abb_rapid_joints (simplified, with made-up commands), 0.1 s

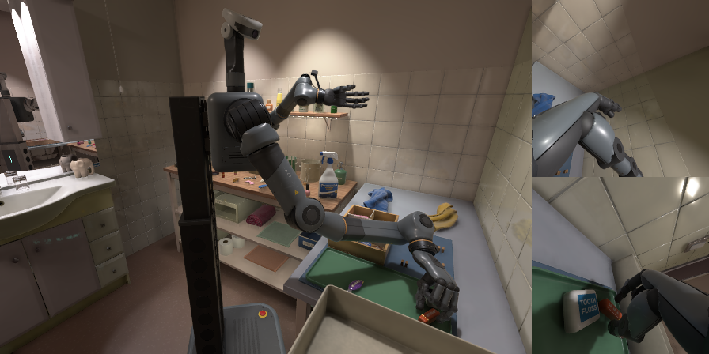R joints 23 18 -11 57 -31 -103 82, 500 -470 41, -43 -29 -85, 12 -96 26, 19, tips 17 22 124, 26 71 125, 6 44 75, -13 40 67. L joints 39 62 -10 137 -147 64 -21, 532 66 567, 59 -79 14, -79 -54 30, 96, tips 17 13 122, 29 -106 123, 6 -107 125, -18 -107 121. Torso joints 764. Base. Camera 32 -875 552, 13 94 -32, 99 -14 -1
T_ROB_R: MoveAbsJ [22.7,17.9,-10.7,56.7,-30.6,-102.6,82.2], v10, fine, tool0;
T_ROB_R: g_MoveTo 18.5;
T_ROB_R: Set_thumb [16.7,22.4,123.7];
T_ROB_R: Set_index [25.7,70.9,125.2];
T_ROB_R: Set_middle [5.6,43.8,74.6];
T_ROB_R: Set_ring [-13.1,40.4,66.9];
T_ROB_L: MoveAbsJ [39.0,62.4,-9.9,137.3,-146.5,63.8,-21.3], v10, fine, tool0;
T_ROB_L: g_MoveTo 96.0;
T_ROB_L: Set_thumb [16.8,12.7,122.0];
T_ROB_L: Set_index [29.1,-106.0,123.5];
T_ROB_L: Set_middle [5.6,-106.9,124.6];
T_ROB_L: Set_ring [-18.0,-107.0,121.0];
Set_torso [763.6];
Set_base [0.0,0.0,0.0];

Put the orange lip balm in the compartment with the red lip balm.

T_ROB_R: MoveAbsJ [22.7,17.7,-10.8,55.9,-30.5,-101.7,82.9], v60, fine, tool0;
T_ROB_R: g_MoveTo 18.4;
T_ROB_R: Set_thumb [16.8,22.3,123.8];
T_ROB_R: Set_index [26.0,70.9,125.2];
T_ROB_R: Set_middle [5.6,43.5,74.6];
T_ROB_R: Set_ring [-13.2,40.2,66.3];
T_ROB_L: MoveAbsJ [38.9,62.4,-9.8,137.4,-146.5,63.8,-21.3], v10, fine, tool0;
Set_base [0.1,0.0,0.0];
